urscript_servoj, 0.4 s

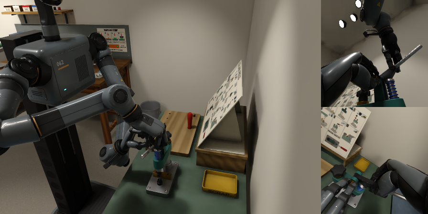R joints 43 68 -46 123 52 -67 59, 577 -158 240, -4 13 -99, 99 13 -3, 8, tips 17 33 124, 24 58 125, 6 58 124, -14 43 57. L joints 34 -1 -73 54 -93 -98 131, 536 -107 215, 100 9 3, 5 -24 -97, 8, tips 17 -32 123, 24 -56 124, 6 -59 124, -14 -43 56. Torso joints 708. Base. Camera 865 -737 742, -36 80 -48, 92 39 -4
servoj([0.7566, 1.1795, -0.8049, 2.1399, 0.9093, -1.1681, 1.0286]) # right
rq_move(232) # right
set_thumb([0.017, 0.033, 0.124]) # right
set_index([0.024, 0.058, 0.125]) # right
set_middle([0.006, 0.058, 0.124]) # right
set_ring([-0.014, 0.043, 0.057]) # right
servoj([0.5989, -0.0223, -1.2819, 0.9464, -1.6166, -1.7124, 2.2865]) # left
rq_move(233) # left
set_thumb([0.017, -0.032, 0.123]) # left
set_index([0.024, -0.056, 0.124]) # left
set_middle([0.006, -0.059, 0.124]) # left
set_ring([-0.014, -0.043, 0.056]) # left
set_torso([0.708])
set_base([0.000, 0.000, 0.0000])

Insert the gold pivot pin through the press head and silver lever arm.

servoj([0.7576, 1.1777, -0.8059, 2.1368, 0.9101, -1.1681, 1.0262]) # right
rq_move(221) # right
set_thumb([0.017, 0.030, 0.124]) # right
set_index([0.025, 0.060, 0.126]) # right
set_middle([0.006, 0.060, 0.124]) # right
set_ring([-0.013, 0.042, 0.057]) # right
servoj([0.6021, -0.0226, -1.2791, 0.9395, -1.6142, -1.7092, 2.2926]) # left
rq_move(221) # left
set_thumb([0.017, -0.030, 0.123]) # left
set_index([0.024, -0.059, 0.124]) # left
set_middle([0.006, -0.061, 0.124]) # left
set_ring([-0.013, -0.042, 0.057]) # left
set_base([0.000, 0.000, -0.0006])
